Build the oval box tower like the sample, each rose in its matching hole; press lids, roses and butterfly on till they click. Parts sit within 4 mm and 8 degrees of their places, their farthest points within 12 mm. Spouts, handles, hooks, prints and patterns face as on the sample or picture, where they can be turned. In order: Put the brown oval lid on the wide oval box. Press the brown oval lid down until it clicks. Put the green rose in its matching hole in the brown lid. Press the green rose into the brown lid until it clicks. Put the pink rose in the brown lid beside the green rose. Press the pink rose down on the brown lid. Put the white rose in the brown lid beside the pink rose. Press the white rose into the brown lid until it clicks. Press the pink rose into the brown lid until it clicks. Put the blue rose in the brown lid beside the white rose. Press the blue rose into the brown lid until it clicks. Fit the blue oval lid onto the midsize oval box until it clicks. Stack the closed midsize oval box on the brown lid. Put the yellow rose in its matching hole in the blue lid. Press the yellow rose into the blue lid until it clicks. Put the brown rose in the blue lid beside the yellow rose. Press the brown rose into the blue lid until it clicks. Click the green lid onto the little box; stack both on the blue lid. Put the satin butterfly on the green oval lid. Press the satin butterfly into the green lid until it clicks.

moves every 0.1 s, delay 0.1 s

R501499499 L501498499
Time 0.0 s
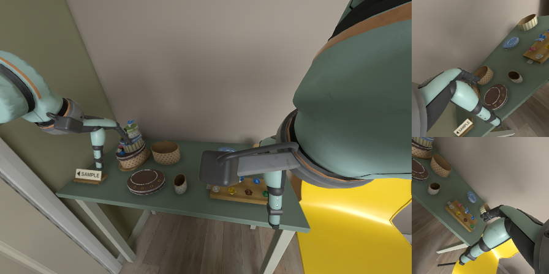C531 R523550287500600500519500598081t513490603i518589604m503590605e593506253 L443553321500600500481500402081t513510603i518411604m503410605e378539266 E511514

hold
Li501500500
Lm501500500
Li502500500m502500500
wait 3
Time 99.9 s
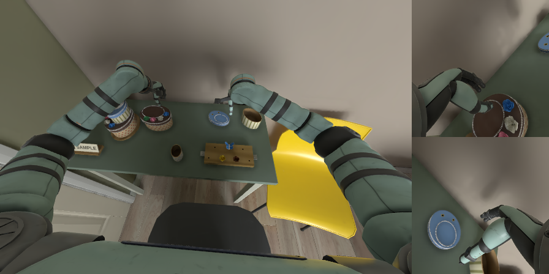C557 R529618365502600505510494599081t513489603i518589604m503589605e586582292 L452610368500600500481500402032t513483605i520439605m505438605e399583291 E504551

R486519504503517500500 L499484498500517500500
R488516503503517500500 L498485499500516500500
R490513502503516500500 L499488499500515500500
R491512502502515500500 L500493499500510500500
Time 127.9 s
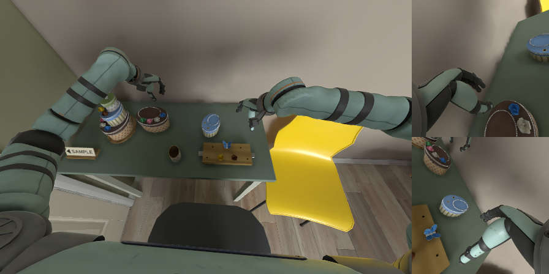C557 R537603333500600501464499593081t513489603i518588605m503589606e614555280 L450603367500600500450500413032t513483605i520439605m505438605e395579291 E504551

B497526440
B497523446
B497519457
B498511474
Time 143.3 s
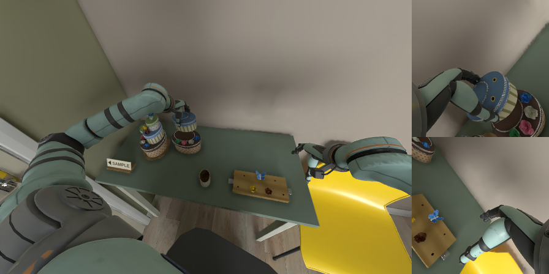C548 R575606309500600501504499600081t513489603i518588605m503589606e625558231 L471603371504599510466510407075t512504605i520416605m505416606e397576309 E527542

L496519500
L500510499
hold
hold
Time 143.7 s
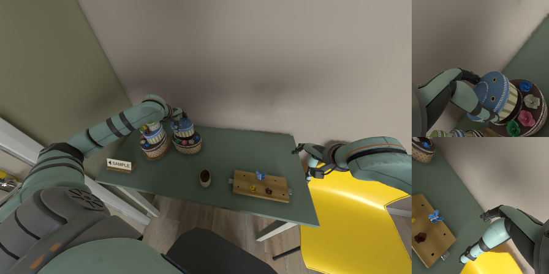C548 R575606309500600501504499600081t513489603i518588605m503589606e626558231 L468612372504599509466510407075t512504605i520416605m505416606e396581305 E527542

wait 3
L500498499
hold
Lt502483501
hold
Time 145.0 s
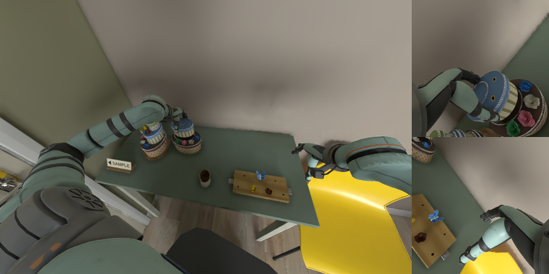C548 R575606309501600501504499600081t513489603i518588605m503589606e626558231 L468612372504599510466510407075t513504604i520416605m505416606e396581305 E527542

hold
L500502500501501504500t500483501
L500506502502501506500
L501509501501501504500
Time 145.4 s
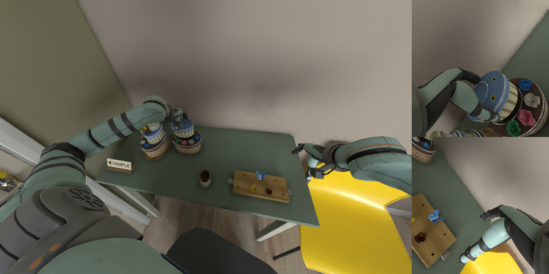C548 R575606309501600501504499600081t513489603i518588605m503589606e626558231 L468613372500599510464510407075t513504604i520416605m505416606e396581306 E527542

L500510500501500502500
L500510499
L500509498500500500500
hold
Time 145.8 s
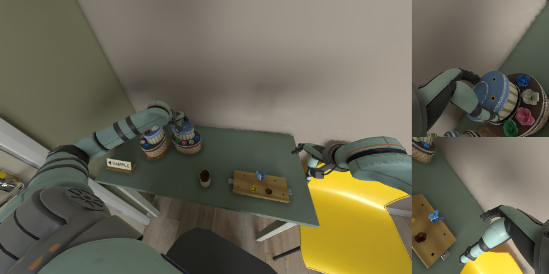C548 R575606309500600501504499600081t513489603i518588605m503589606e625558231 L468619373498599512464510407075t513504604i520416605m505416606e397584306 E527542

L500500499
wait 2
Lt500488501i500508501m500505500
Lt500496501i500503501m500502500
Lt500501500i500499500m500499500
L500499499t500501500i500498500
Lt500501500i500498500m500498500
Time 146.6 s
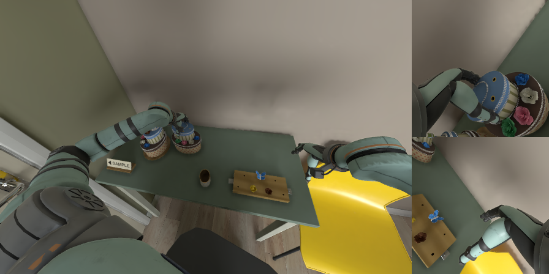C548 R575606309500600501504499600081t513489603i518588605m503589606e625558231 L468619373498599511464510407079t513506604i521414605m505415605e398585306 E527542

Lt500501500i500498500m500497500
Lt500502500i500498500m500497500
hold
Lm500501500
Lm500501500
L500498499t500502499i500498499m500499500
Li499498499m500498500
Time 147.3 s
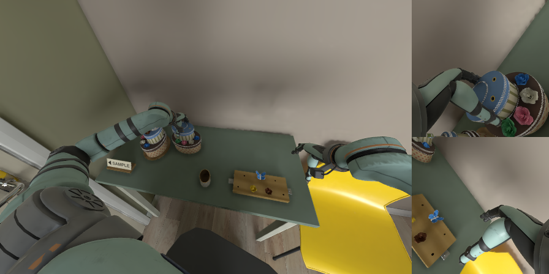C548 R575606309500600501504499600081t513489603i518588605m503589606e625558231 L468620373498599511464510407081t512509604i521412605m505413605e398585306 E527542

hold
hold
Lm500499500
hold
Li500497499
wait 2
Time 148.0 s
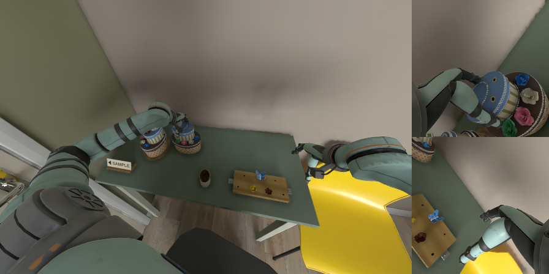C548 R575606309500600501504499600081t513489603i518588605m503589606e626558231 L468620373498599511464510407081t512511603i520412605m505410605e398585306 E527542

Li501500500
hold
hold
Li500501500
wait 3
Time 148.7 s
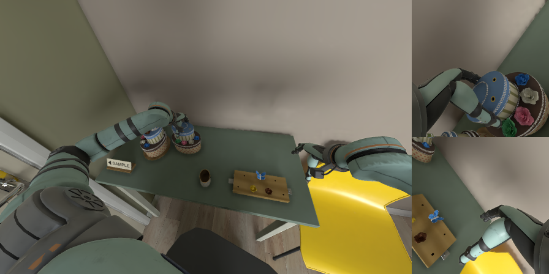C548 R575606309500600501504499600081t513489603i518588605m503589606e626558231 L468620373498599511464510407081t512511603i520412604m505410605e398585306 E527542

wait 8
L500489499
L500479499
L501479498
L504485496
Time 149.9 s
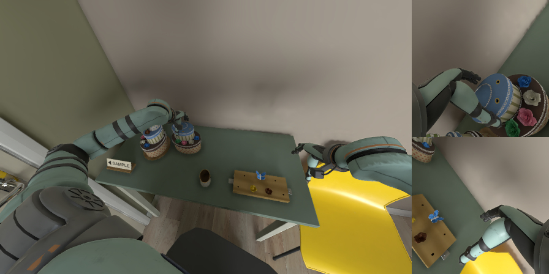C548 R575606309501600501504499600081t513489603i518588605m503589606e626558231 L468615373498599511464510407081t512511603i520411604m505410605e397583307 E527542

L511493489
L520500481t500491502i500506501m500503500
L529504473499501500500t500485502i500512501m500508500
L536508467498501500500t500483502i500515501m500512500
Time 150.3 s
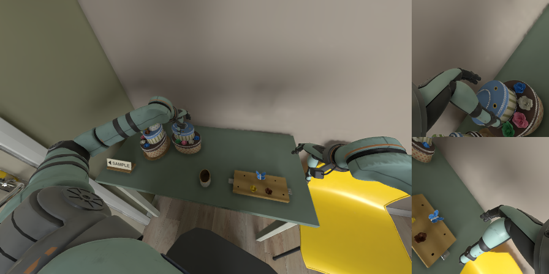C548 R575606309501600501504499600081t513489603i518588605m503589606e626558231 L473613368498599512464510407081t512509603i520413604m505411605e399582308 E527542

L538510465498501499500t500487500i500513500m500511500
L538510464498501499500t500489500i500512500m500512500
L538510464497501500500t500489500i500512500m500512500
L538510465498502500500t500494500i500505500m500512500
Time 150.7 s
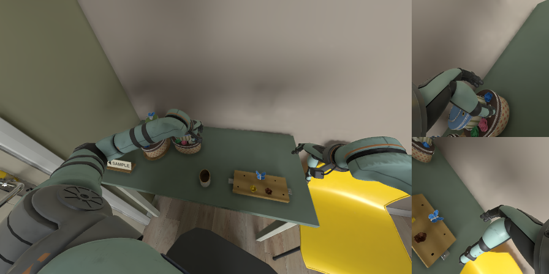C548 R575606309501600501504499600081t513489603i518588605m503589606e625558231 L489617354498600509463508408052t512492605i520430605m505424605e409591312 E527542

L539510465498502499500t500496500i500505500m500507500
L538510465498501499500t500497500m500506500
L538510465498501499500t500498500m500501500
L538510465498501500500t501493499i499504500m500503499
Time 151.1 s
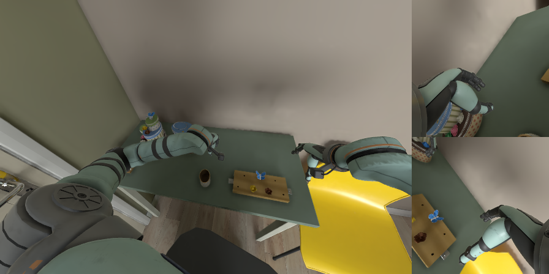C548 R575606309501600501504499600081t513489603i518588605m503589606e625558231 L505622338499600506461505408036t512485605i520437605m505436606e425601314 E527542

L538510465498501500500t500499500i500501500
L538510464498501499500m500502500
L537510464498501499500
L536510465498501500500i500499500
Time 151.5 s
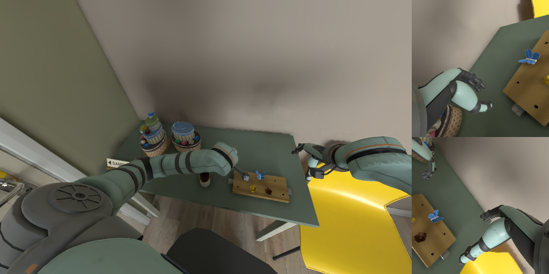C548 R575606309500600501504499600081t513489603i518588605m503589606e625558231 L522628323499600503460503409030t513482605i520439605m505438605e444610310 E527542

L535510467498501500500e538509487
L532509470498501499500
L524508477
L515507485
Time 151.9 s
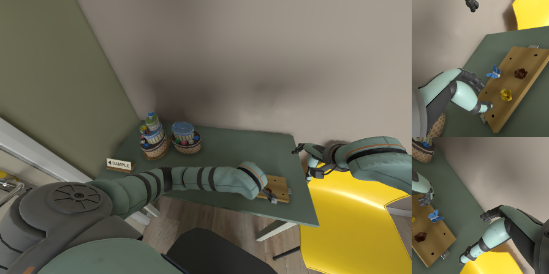C548 R575606309500600501504499600081t513489603i518588605m503589606e625558231 L538633308499600501459500409032t513483605i520438605m505439605e460616303 E527542

L506503493
hold
hold
hold
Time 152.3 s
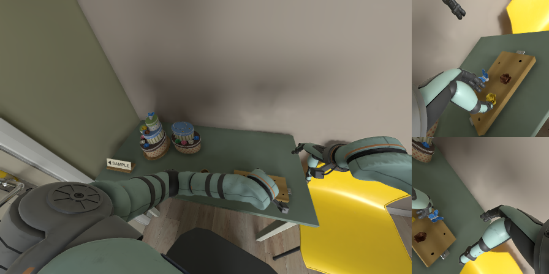C547 R575606309500600501504499600081t513489603i518588605m503589606e625558231 L542635304499600500458500409032t513483605i520438605m505439605e464616301 E527542

L499499499
hold
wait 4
L498499500
hold
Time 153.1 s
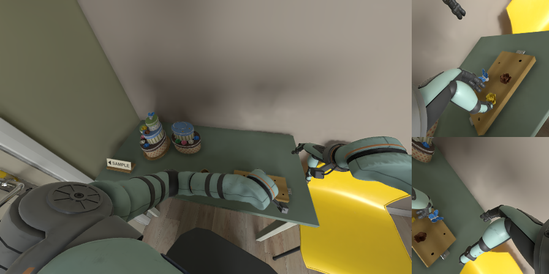C548 R575606309500600501504499600081t513489603i518588605m503589606e625558231 L542635304500600500458500409032t513483605i520438605m505439605e464616301 E527542

hold
hold
L499505500
L498511500
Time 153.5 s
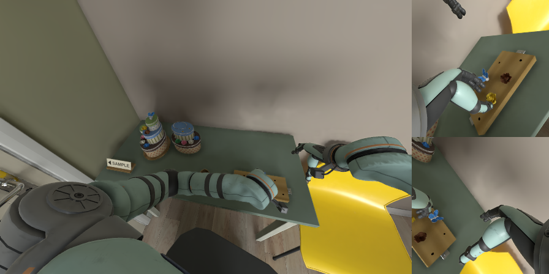C548 R575606309500600501504499600081t513489603i518588605m503589606e625558231 L542635304500600500458500409032t513483605i520438605m505439605e464616301 E527542

L498512500
L498511500
L499506500500501499500
hold
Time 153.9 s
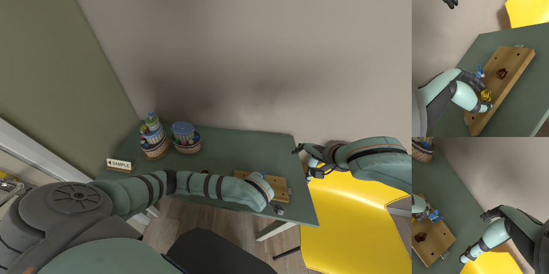C548 R575606309500600501504499600081t513489603i518588605m503589606e625558231 L541641305500600500458500409032t513483605i520438605m505439605e462616302 E527542

L499498500500500500500
Lt500496500i500503500m500503500
Lt500494500i500505500m500505500
Li500505500m500505500
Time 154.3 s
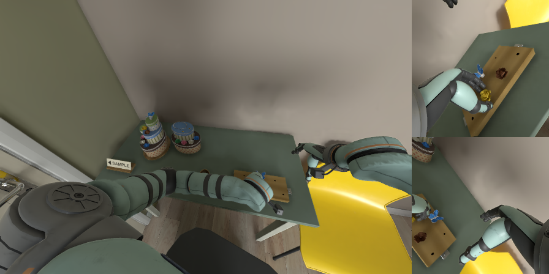C548 R575606309500600501504499600081t513489603i518588605m503589606e625558231 L541641305500600500458500409029t513481605i520440605m505440605e461616303 E527542

Lt500495500i500505500m500505500
Lt500495499i500502500m500502499
Lt501489497i499504499m500504498
Lt502484495i499507498m500506497
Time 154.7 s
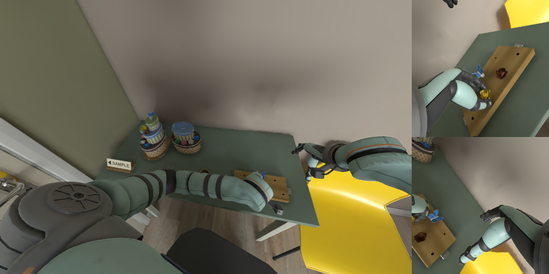C548 R575606309500600501504499600081t513489603i518588605m503589606e625558231 L541641305500600500458500409019t513476605i520444605m505445605e461616303 E527542

hold
Lt501486496i499508498m500507498
hold
hold
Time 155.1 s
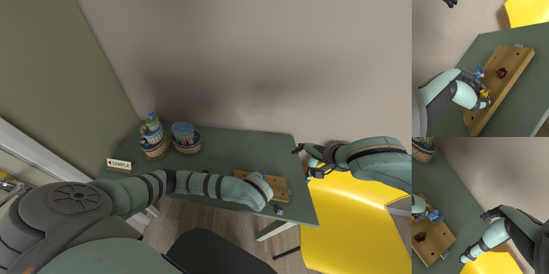C547 R575606309500600501504499600081t513489603i518588605m503589606e625558231 L541641305500600500458500409016t513475604i520445605m505446604e461616303 E527542

L499491499t501489496i499506498m500505498e502498502
L498483500t500491497i499504499m500503499e504498501
L496483502t500493498e502499501
L492486505
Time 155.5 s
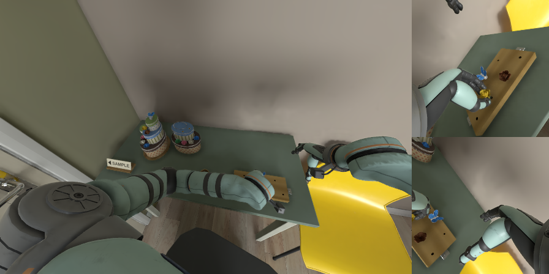C547 R575606309500600501504499600081t513489603i518588605m503589606e625558231 L541637305500600500458500409017t513475604i520445605m505446605e462616303 E527542

L484487511500498500500t501490498i499505499m500504499
L477487517500496500500
L469486523500494500500e477499505
L464484528500492500500t500492498i500504499m500503499e474497506
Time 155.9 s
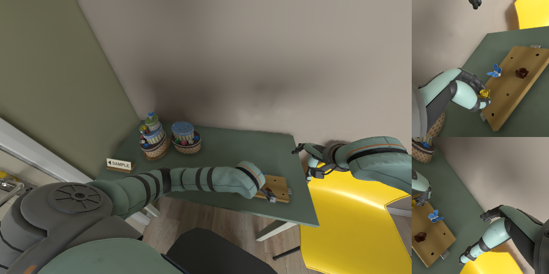C548 R575606309500600501504499600081t513489603i518588605m503589606e625558231 L533631311500600500462500408017t513475604i520445605m505445605e458616303 E527542

L462483530500492500500t500495498i500503499m500502499e473496506
L462483530501493501500t500496499e473495506
L462484530501493501500t500498499i500502499m500501499e473493506
L462483530500492501500t500496499i499503499m500502499e472491507
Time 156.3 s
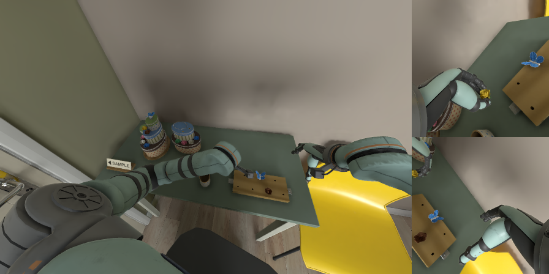C548 R575606309500600501504499600081t513489603i518588605m503589606e625558231 L517625325500600500472500404018t513476604i520445605m505445605e446615306 E527542

L461483530500492500500t501491498i499504499m500504499
L462483530501493500500t501487497i499506499m500505499
L462483529501493501500t501485495i499508498m500506498
L462483530500493501500t501487496
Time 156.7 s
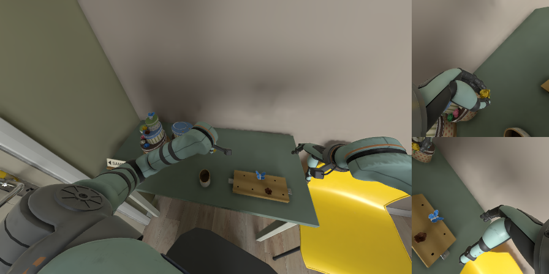C548 R575606309500600501504499600081t513489603i518588605m503589606e625558231 L501618339501600500483500401017t513475604i520445605m505445605e433610309 E527542

L462483530500493500500t501490497i499506498m499505498
L462483529501493500500t501493498i499504499m499504499
L462483529501492501500t501494498m500503499
L464484528500492501500
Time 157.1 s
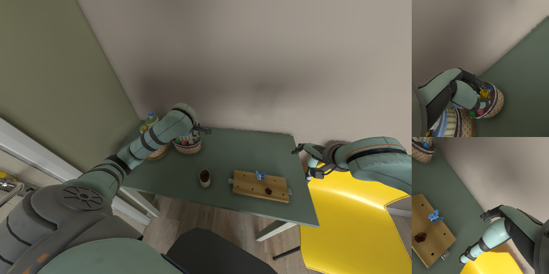C548 R575606309500600501504499600081t513489603i518588605m503589606e625558231 L484611352500600500494500400017t513475604i520445605m505446605e421603310 E527542

L468488526500493500500e488492500
L473492521501494500500t500492498i499505499m500504499e492497498
L481499514t501490497i499506498m500505498
L488504508t501489497
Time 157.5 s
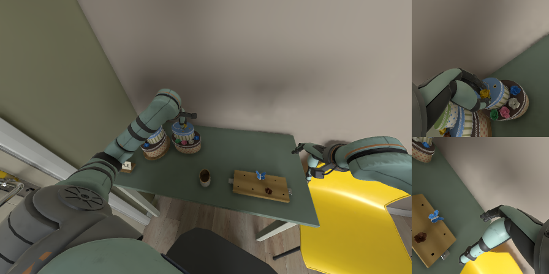C548 R575606309500600501504499600081t513489603i518588605m503589606e625558231 L471607363500600500504500400017t513475604i520445605m505446605e414599310 E527542

L494504504
hold
Lt501487496i499506498
Lm499505498
Li499507498
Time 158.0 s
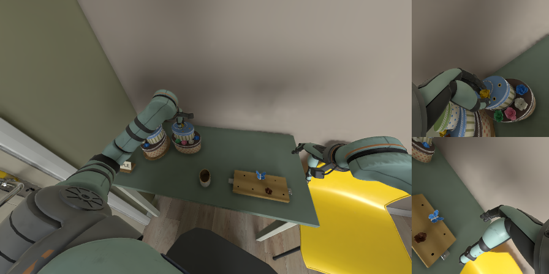C548 R575606309500600501504499600081t513489603i518588605m503589606e625558231 L469608365500600500504500400017t513475604i520445605m505446605e413599308 E527542

Lt501486496m500506498
Lt501485496
Li499508498
Lt501486496
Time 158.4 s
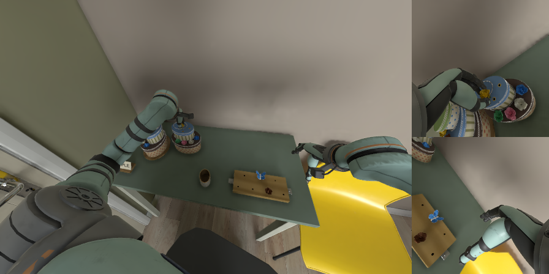C548 R575606309500600501504499600081t513489603i518588605m503589606e625558231 L469608365500600500504500400017t513475604i520445605m505446605e413599308 E527542

Lt501488496i499507498
Lt501490497i499505499m500504498
Lt500492498i499504499
L500498498t500493498m500503499
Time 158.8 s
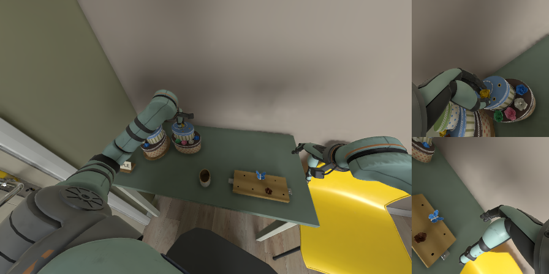C548 R575606309500600501504499600081t513489603i518588605m503589606e625558231 L469608365500600500504500400017t513475604i520445605m506446605e413599308 E527542

L501498498
L501498498
hold
Lt501492498i499505499m499504499
Lt501491498
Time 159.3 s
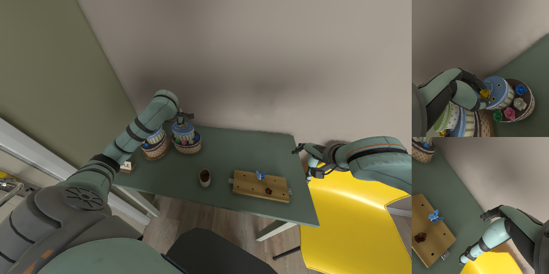C548 R575606309500600501504499600081t513489603i518588605m503589606e625558231 L469608365500600500504500400018t512475604i520445605m506445605e413599308 E527542

L500500499
L500504498
L500507498
L500507498t501493499i500504499
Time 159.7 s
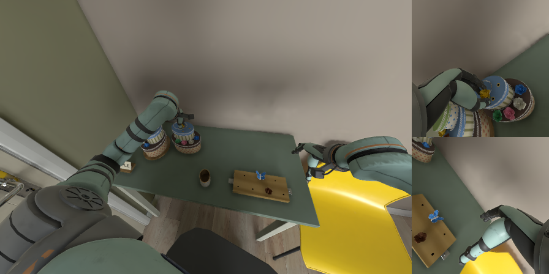C548 R575606309500600501504499600081t513489603i518588605m503589606e625558231 L469609365500600500504500400017t513475604i520445605m505446605e413600308 E527542

L500504499t501495499m501503499
L500501499i500503499m501502499
Lt500496499i499502499m500501499
Lt500497499
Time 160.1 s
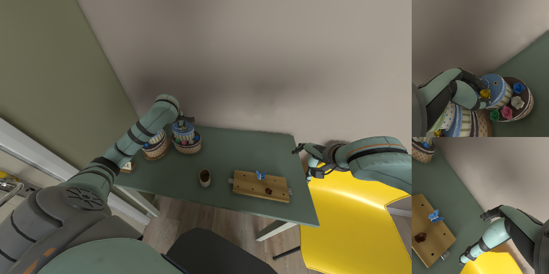C548 R575606309500600501504499600081t513489603i518588605m503589606e625558231 L469612365500600500504500400018t513476605i521445605m505446605e412601307 E527542

Lt500498499i499501500m500501500
L500501499t500495499i500503500m500502500
L500504499t501491498i499505499m500504499
L500504499t500495499i500503499m500502499
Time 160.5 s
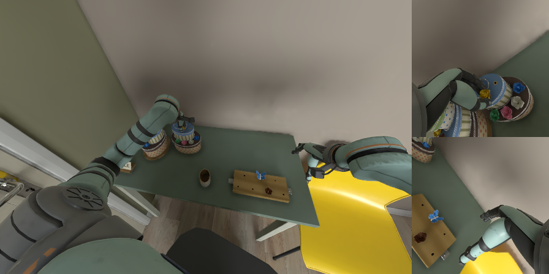C548 R575606309500600501504499600081t513489603i518588605m503589606e625558231 L469612365500600500504500400019t513476604i520444605m505445605e412601306 E527542

Lt500501500i500500499m500500499
Lt500502500i500498500m500499500
Lt500502500i500498500m500498500
Lt500502500i500497500m500497500
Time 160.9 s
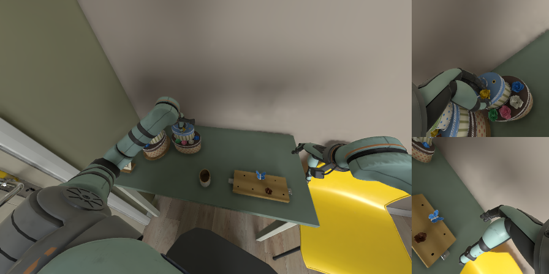C548 R575606309500600501504499600081t513489603i518588605m503589606e625558231 L469614365500600500504500400020t513477605i520444605m505445605e412602306 E527542

Lt500503500i500497500m500496500
Lt500505500i500496500m500495500
hold
hold
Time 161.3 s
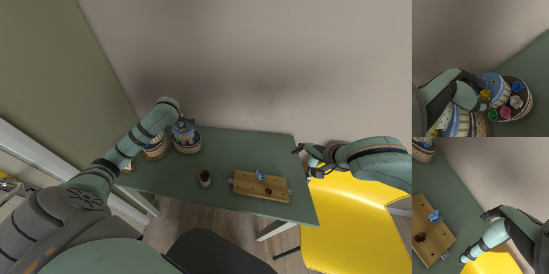C548 R575606309500600501504499600081t513489603i518588605m503589606e625558231 L469614365500600500504500400027t512480605i520440605m505441605e412602306 E527542

hold
L499496499
L500490499
L500484499
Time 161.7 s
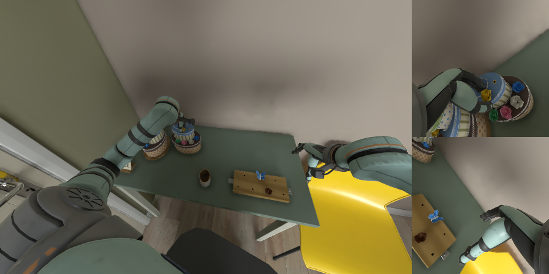C548 R575606309500600501504499600081t513489603i518588605m503589606e625558231 L469613365500600500504500400031t512483605i520439605m505439605e412602306 E527542

L500481499
L500484502
L500490507
L500496511
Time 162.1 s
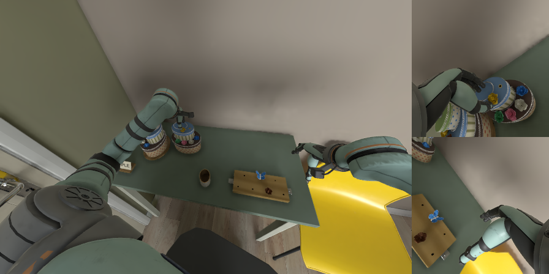C548 R575606309500600501504499600081t513489603i518588605m503589606e625558231 L469607366500600500504500400031t512483605i520439605m505439605e413599309 E527542

L500501511
L500504508
L500505503
L500505499
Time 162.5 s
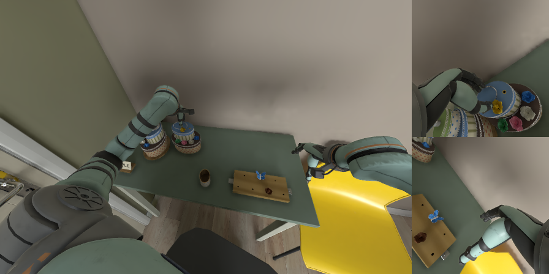C548 R575606309500600501504499600081t513489603i518588605m503589606e625558231 L469608370500600500504500400031t512483605i520439605m505439605e414598310 E527542

L500504498
L500504498
L500505499
L500506499
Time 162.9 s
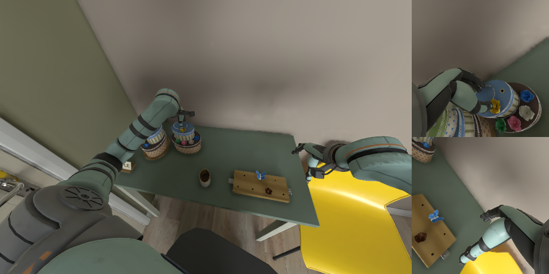C548 R575606309500600501504499600081t513489603i518588605m503589606e625558231 L470610370500600500504500400032t513483604i520439605m505439605e414599310 E527542

L499508499
L499509500
hold
hold
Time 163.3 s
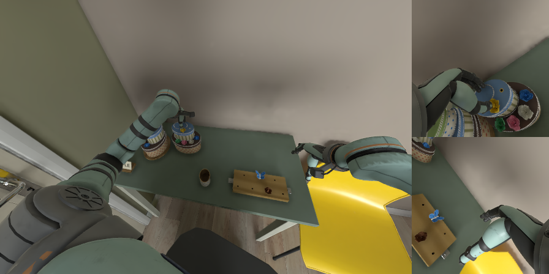C547 R575606309500600501504499600081t513489603i518588605m503589606e625559232 L470611371500600500504500400031t512482604i520439605m505439605e414600311 E527542

L499509501t501502501
L498507502
L498502501t502501501
L499497500e503502500
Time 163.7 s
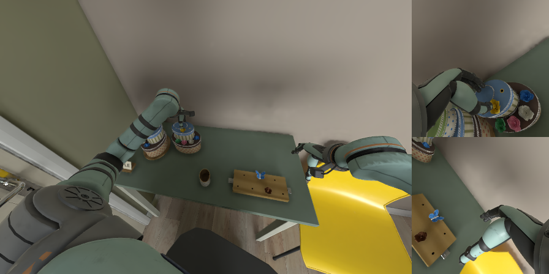C547 R575606309500600501504499600081t513489603i518588605m503589606e625559232 L469611372500600499504499400032t512484604i520439605m505439605e415600311 E527542

L499497499
L499498498
L499501497t500499500
L500503498
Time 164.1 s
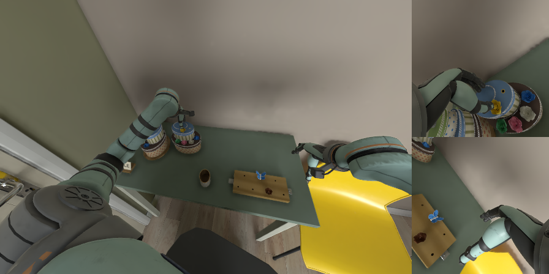C548 R575606309501600501504499600081t513489603i518588605m503589606e625558231 L469610371500600500504500400032t514484605i520439605m505439605e415600309 E527542

L500506499
L500508500t499500500
L500510501
L499512501t499501500
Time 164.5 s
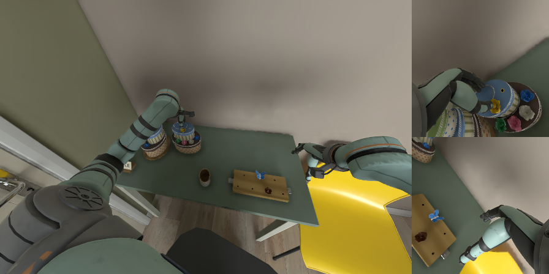C547 R575606309500600501504499600081t513489603i518588605m503589606e625559232 L469611372500600500504500400031t513482604i520439605m505439605e415600310 E527542

hold
Lt499501501
hold
hold
